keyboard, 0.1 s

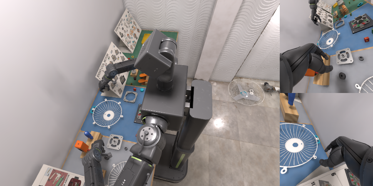R -353 949 696, 1 100 -1, -95 0 -31, 17, tips 13 19 105, 13 60 105, 5 37 62, -9 34 56, -18 33 50. L -306 936 260, 4 100 3, 26 2 -97, 12, tips 13 -22 105, 13 -57 105, 5 -36 63, -8 -34 56, -18 -33 50. Base. Camera 1127, -8 82 57, 100 9 0

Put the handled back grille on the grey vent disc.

R> a5 f17 s1 e1 x13 thumb 0 2 0 L> a5 f7 w21 x1 thumb 0 -2 0 index 0 2 0
